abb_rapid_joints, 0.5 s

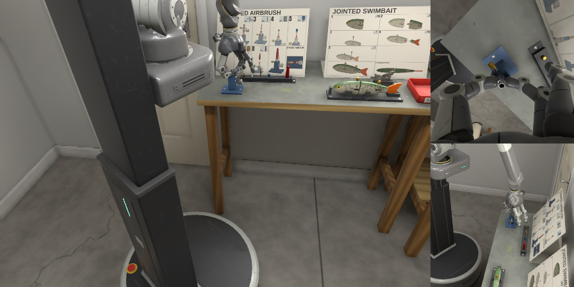R joints -21 48 5 111 -17 25 31, 513 209 898, 2 0 -100, 100 -6 2, 10, tips 0 -20 158, 30 95 176, 0 14 160, -30 96 176. Torso joints 907. Base. Camera -343 -645 1471, 51 60 -62, 73 -68 -7
MoveAbsJ [-21.1,47.6,4.6,110.5,-17.1,25.0,31.2], vmax, fine, tool0;
g_MoveTo 10.2;
Set_thumb [0.0,-19.5,157.6];
Set_index [30.3,94.7,176.1];
Set_middle [0.0,14.0,160.1];
Set_ring [-30.3,95.8,175.6];
Set_torso [906.6];
Set_base [0.0,0.0,0.0];

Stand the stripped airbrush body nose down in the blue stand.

MoveAbsJ [-21.1,47.7,4.6,110.5,-17.1,24.8,31.2], vmax, fine, tool0;
g_MoveTo 16.1;
Set_thumb [0.0,-23.4,157.8];
Set_index [30.3,94.6,176.2];
Set_middle [0.0,17.4,160.4];
Set_ring [-30.3,95.5,175.8];
Set_base [0.2,0.0,0.0];
